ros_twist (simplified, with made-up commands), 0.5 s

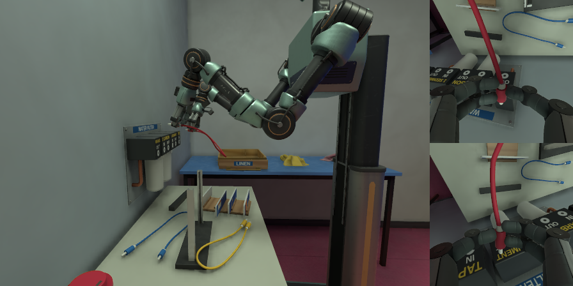R 597 -166 332, 24 26 -93, 10 95 29, 7, tips 0 -15 130, 12 8 131, -12 11 131. L 587 141 375, 38 -28 -88, 16 96 -23, 8, tips 0 14 130, 12 -10 131, -12 -12 132. Base. Camera 379 879 408, 10 -99 -13, -100 -10 -1

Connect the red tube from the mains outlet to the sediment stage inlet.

right_twist: {linear: {x: -0.001, y: 0.009, z: 0.002}, angular: {x: -0.01, y: -0.01, z: 0.00}}
right_gripper: {position: 0.000}
right_thumb: {thumb_x: 0.000, thumb_y: 0.000, thumb_z: 0.000}
right_index: {index_x: 0.000, index_y: 0.000, index_z: 0.000}
right_middle: {middle_x: 0.000, middle_y: 0.000, middle_z: 0.000}
left_twist: {linear: {x: -0.002, y: 0.009, z: 0.000}, angular: {x: -0.01, y: 0.00, z: 0.00}}
left_gripper: {position: 0.000}
left_thumb: {thumb_x: 0.000, thumb_y: 0.000, thumb_z: 0.000}
left_index: {index_x: 0.000, index_y: 0.000, index_z: 0.000}
left_middle: {middle_x: 0.000, middle_y: 0.000, middle_z: 0.000}
cmd_vel: {linear: {x: 0.000, y: -0.004}, angular: {z: -0.001}}
